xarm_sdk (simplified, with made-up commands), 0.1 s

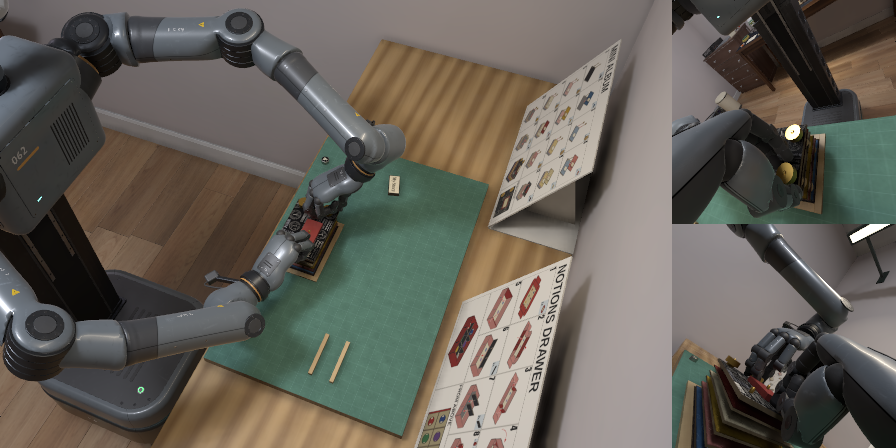R 571 112 90, 27 76 -59, 20 55 81, 0, tips 23 44 80, 23 37 118, 6 44 75, -13 41 66. L 587 218 91, 0 1 -100, 81 58 1, 29, tips 17 -24 124, 26 -69 124, 6 -70 125, -13 -40 67. Base. Camera 921 -566 1205, -22 55 -81, 93 38 0
right.set_servo_cartesian([571.1, 112.0, 90.2, 126.1, -0.2, 160.0])
right.set_gripper_position(0)
right.move_thumb(23.4, 44.2, 80.4)
right.move_index(22.7, 36.7, 117.9)
right.move_middle(5.6, 44.1, 75.2)
right.move_ring(-13.1, 40.5, 66.4)
left.set_servo_cartesian([586.6, 218.0, 91.4, 179.7, -0.6, 125.6])
left.set_gripper_position(256)
left.move_thumb(16.9, -23.9, 123.9)
left.move_index(25.5, -68.9, 124.3)
left.move_middle(5.6, -69.7, 124.6)
left.move_ring(-13.1, -40.1, 66.6)
base.move(0.0, 0.0, 0.0)

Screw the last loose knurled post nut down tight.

right.set_servo_cartesian([571.0, 117.3, 88.5, 126.1, -0.2, 160.0])
right.set_gripper_position(4)
right.move_thumb(23.4, 44.6, 80.0)
right.move_index(23.7, 43.7, 121.9)
right.move_middle(5.6, 43.9, 75.5)
right.move_ring(-12.9, 40.5, 66.3)
left.set_servo_cartesian([586.9, 220.1, 91.2, 179.9, -0.2, 149.6])
left.set_gripper_position(255)
left.move_thumb(16.6, -23.5, 123.5)
left.move_index(25.6, -68.9, 124.2)
left.move_middle(5.6, -69.7, 124.7)
left.move_ring(-13.1, -40.1, 66.8)
base.move(0.0, 0.1, 0.0)
